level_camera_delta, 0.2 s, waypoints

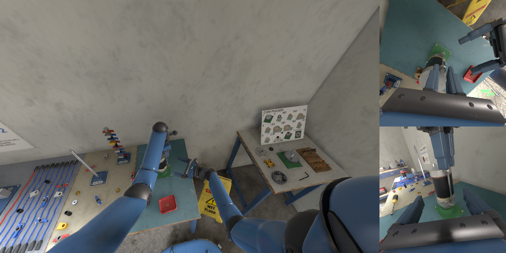R -85 781 439, -94 9 33, 33 0 95, 94. L -151 719 486, 0 100 0, 53 0 -85, 21. Base. Camera 939, 0 70 71, 100 0 0

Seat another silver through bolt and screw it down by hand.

R500500500 L500499500500496500479 B500500500
